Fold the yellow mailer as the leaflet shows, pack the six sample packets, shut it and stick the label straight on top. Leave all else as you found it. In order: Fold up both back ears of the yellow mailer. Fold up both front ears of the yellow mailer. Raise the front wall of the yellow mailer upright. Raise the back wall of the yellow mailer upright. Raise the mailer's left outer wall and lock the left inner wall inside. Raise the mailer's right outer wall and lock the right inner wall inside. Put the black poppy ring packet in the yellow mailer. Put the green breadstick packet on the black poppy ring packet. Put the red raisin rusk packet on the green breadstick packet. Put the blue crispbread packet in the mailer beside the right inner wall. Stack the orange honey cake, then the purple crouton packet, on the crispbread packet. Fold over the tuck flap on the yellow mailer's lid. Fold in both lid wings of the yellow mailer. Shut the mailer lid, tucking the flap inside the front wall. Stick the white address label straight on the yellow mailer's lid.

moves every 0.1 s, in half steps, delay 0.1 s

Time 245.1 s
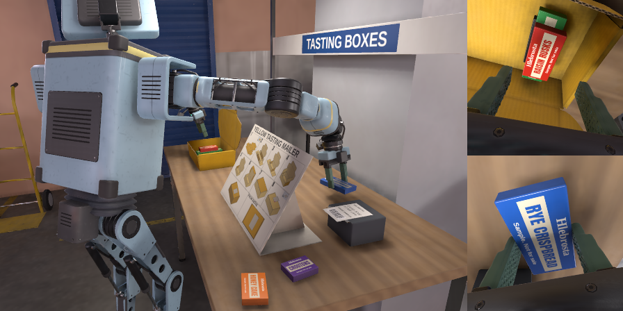C518 R588612513514597479584500554059e534528471 L454595645524596513459498591075e368526629

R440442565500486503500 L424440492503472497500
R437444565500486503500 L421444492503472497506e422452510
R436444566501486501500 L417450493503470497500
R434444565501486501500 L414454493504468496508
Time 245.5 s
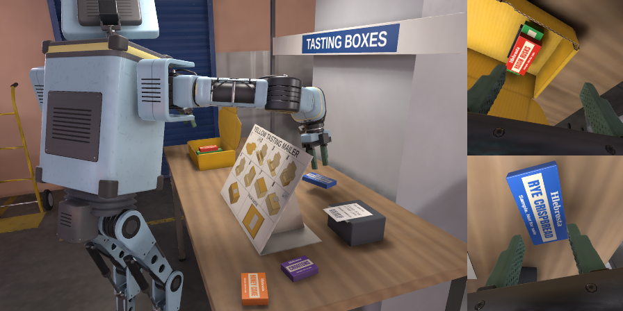C518 R575599527514597481578501563051e534525470 L438582643523595521441497580087e351515632

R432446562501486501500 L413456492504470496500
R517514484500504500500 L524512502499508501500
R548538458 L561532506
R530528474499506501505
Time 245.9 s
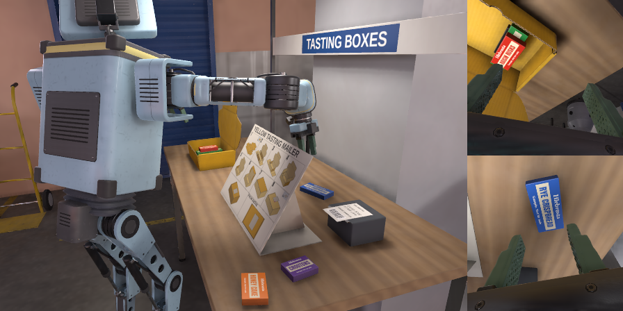C518 R570596530515597481577500564051e534525472 L432580643523595523436497576095e341512632

R503498503
hold
R499508499500500500540 L489496500500498500500
R506538497499502499500 L466482496501488499500e463484499
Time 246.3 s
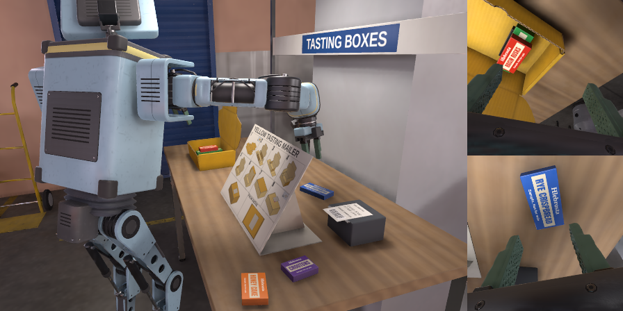C518 R571596530515597482577500564063e534525471 L432580643523595523436497577095e344513633

R507562496 L438468493503476494500e438474495
R506576495497502497500 L420462493504472493500e424474492
R507582493497502497490 L417460493503472494500
R510590488499502499500 L421464492503474494500
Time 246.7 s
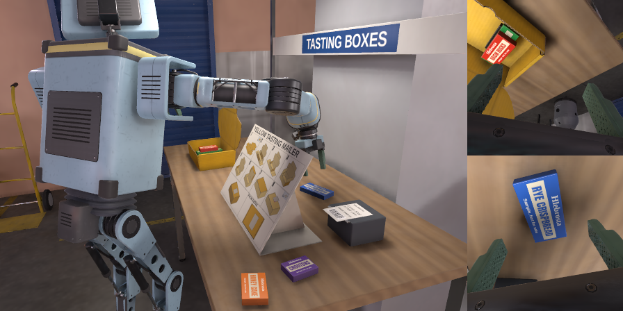C518 R572610529516597480577500563096e535527474 L419573642522593529424497565095e333509632

R512586486501502499476 L425462494503474494500
R510562488 L424462492504472493500
R507530493 L431466494503476494500
R501510499 L459480497503486497500
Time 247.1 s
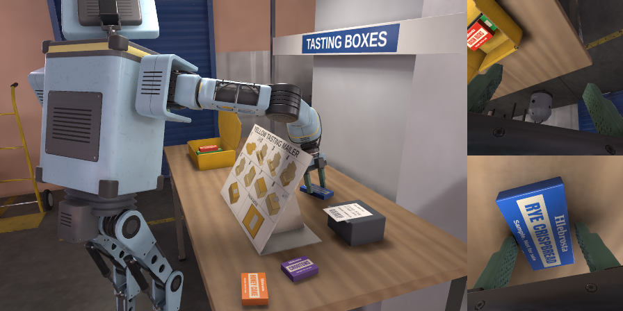C518 R575626527516597480578500562068e535532479 L403564640520591536412500548095e316507628

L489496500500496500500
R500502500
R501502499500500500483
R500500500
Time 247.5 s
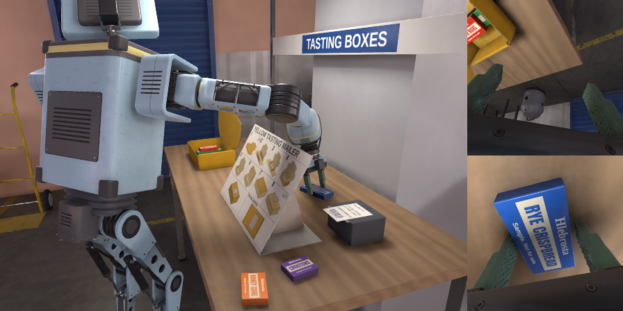C518 R575626527516597480578500562068e535533479 L400563640519591537411500545095e312506626

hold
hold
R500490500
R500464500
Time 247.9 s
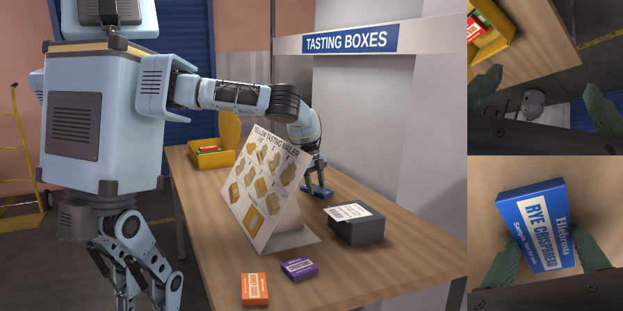C518 R575626527516597480578500562059e535533479 L399563640519591537411500545095e312506626

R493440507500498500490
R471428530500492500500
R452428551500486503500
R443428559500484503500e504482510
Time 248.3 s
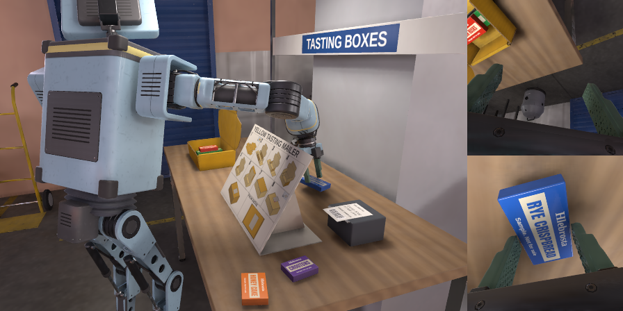C518 R571613531517597481575499566060e535530476 L399563640519591537411500545095e312506626

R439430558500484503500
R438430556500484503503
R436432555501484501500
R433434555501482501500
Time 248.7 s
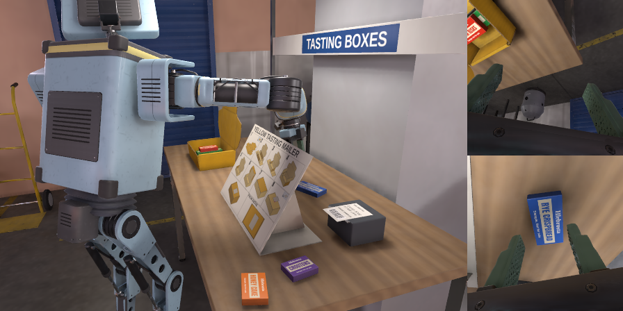C518 R559600542518597483568500573051e535526478 L399563640519591537411500545095e312506626

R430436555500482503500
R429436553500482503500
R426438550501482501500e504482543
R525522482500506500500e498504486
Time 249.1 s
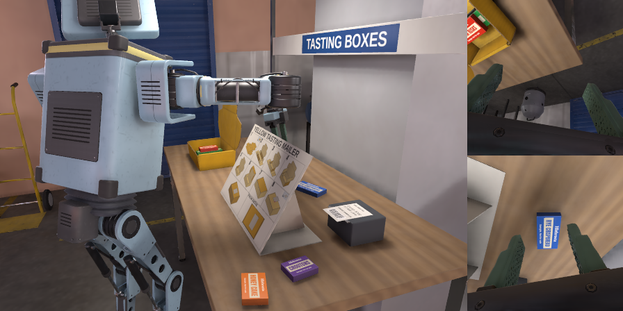C518 R542584555519597487556500583052e536525484 L399563640519591537411500545095e312506626

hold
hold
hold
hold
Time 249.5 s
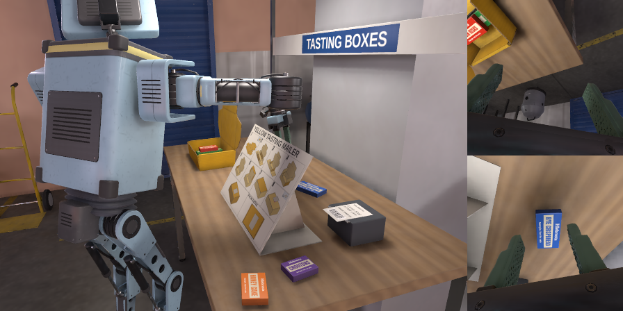C518 R547588551518597486559500580052e536525482 L400563640519591537411500545095e312506626

R520524481504508504537
R545550460508514509500
R555562448511516512500
R554558452511514512500
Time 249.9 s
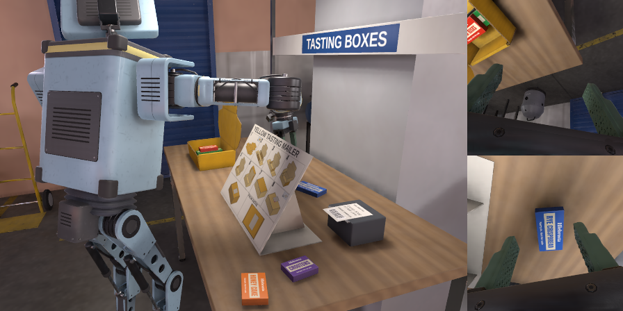C518 R553595546513598489565500576073e535526478 L399563640519591537411500545095e312506626

R552556453512514510500
R549558456512514510500
R547562456510514510500
R542570463508512509500
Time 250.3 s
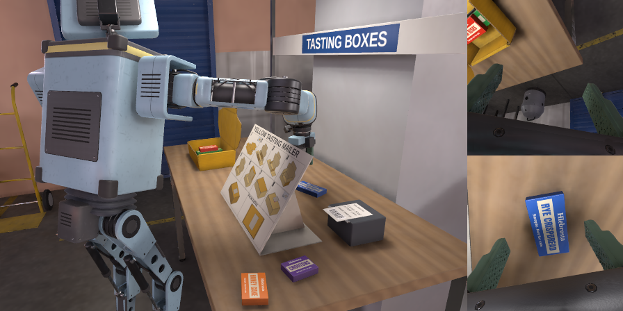C518 R564608536504600496572500569089e534527471 L399563640519591537411500545095e312506626

R528578477507508504500
R512582489504504502492
R503564497
R501538499
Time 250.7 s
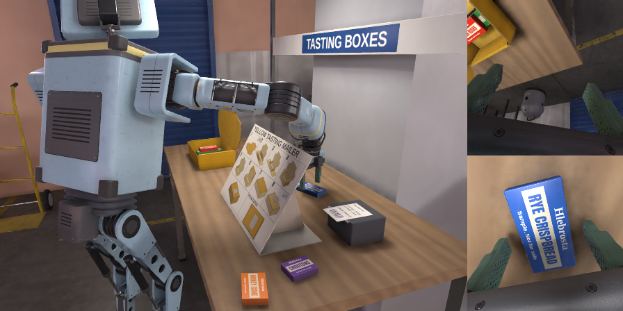C518 R569624532500600500576500565081e534531473 L399563640519591537411500545095e312506626

R500516500
hold
hold
hold
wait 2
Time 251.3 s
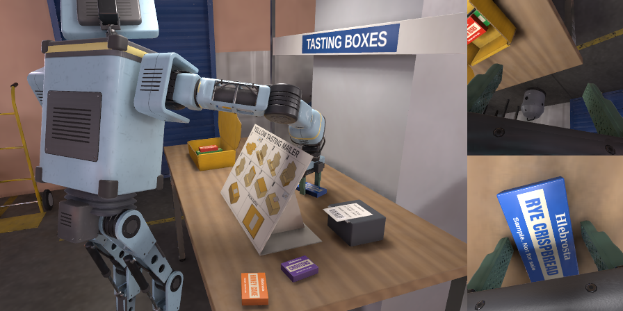C518 R569628532501600500576500565081e534532475 L399563640519591537411500545095e312506626

R500500500500500500468
hold
hold
hold
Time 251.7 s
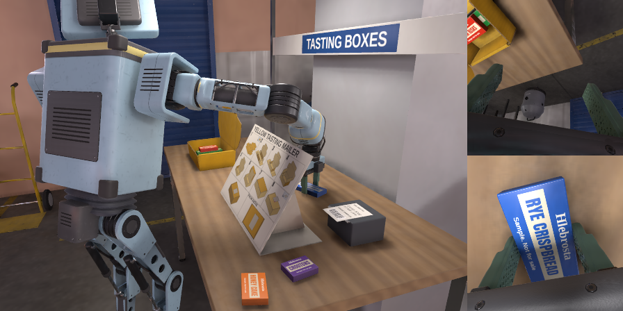C518 R569628532501600500576499565059e534532475 L399563640519591537411500545095e312506626

hold
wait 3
R500482500
R500448500
R500442500
